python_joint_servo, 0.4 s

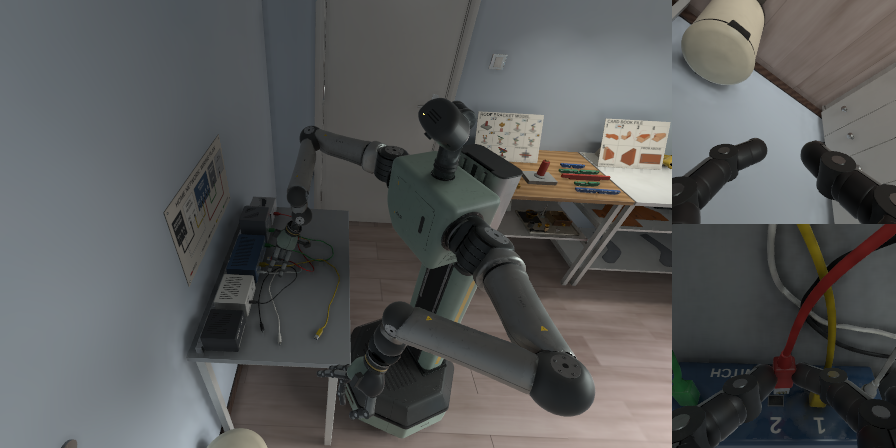R joints 92 61 -115 125 -64 -39 74, 494 -317 53, 44 -14 -88, 27 96 -2, 8, tips 0 -14 145, 23 88 141, 0 12 146, -23 77 145. L joints 109 71 -115 133 -73 -26 74, 475 343 139, 42 11 -90, -26 97 -1, 22, tips 0 20 145, 23 -102 129, 0 -19 146, -23 -102 129. Torso joints 676. Base. Camera 683 653 1016, -33 -71 -63, -92 38 5
right.servo_j([1.606, 1.066, -2.002, 2.183, -1.117, -0.689, 1.298])
right.gripper.move(0.008)
right.move_thumb(0.000, -0.014, 0.145)
right.move_index(0.023, 0.088, 0.141)
right.move_middle(0.000, 0.012, 0.146)
right.move_ring(-0.023, 0.077, 0.145)
left.servo_j([1.896, 1.234, -2.008, 2.325, -1.280, -0.447, 1.300])
left.gripper.move(0.022)
left.move_thumb(0.000, 0.020, 0.145)
left.move_index(0.023, -0.102, 0.129)
left.move_middle(0.000, -0.019, 0.146)
left.move_ring(-0.023, -0.102, 0.129)
torso.move(0.676)
base.move(0.000, 0.000, 0.000)

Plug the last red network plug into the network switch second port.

right.servo_j([1.602, 1.072, -2.002, 2.172, -1.104, -0.686, 1.278])
right.gripper.move(0.000)
right.move_thumb(0.000, 0.003, 0.137)
right.move_index(0.023, 0.088, 0.140)
right.move_middle(0.000, -0.014, 0.133)
left.move_middle(0.000, -0.018, 0.146)
left.move_ring(-0.023, -0.102, 0.130)
